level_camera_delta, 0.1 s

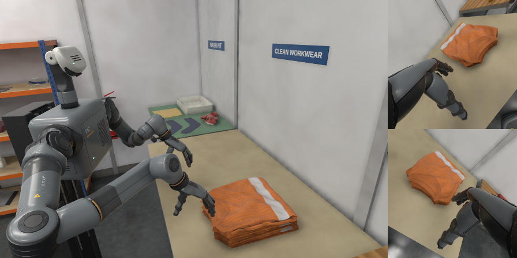R -38 580 664, -13 99 -5, 95 13 29, 96, tips 17 -13 122, 29 105 124, 6 106 125, -18 107 121. L -116 583 1002, -11 99 0, -99 -11 3, 96, tips 17 13 122, 29 -106 124, 6 -107 125, -18 -107 121. Base. Camera 791, -2 38 92, 100 6 0

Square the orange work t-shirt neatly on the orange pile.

done
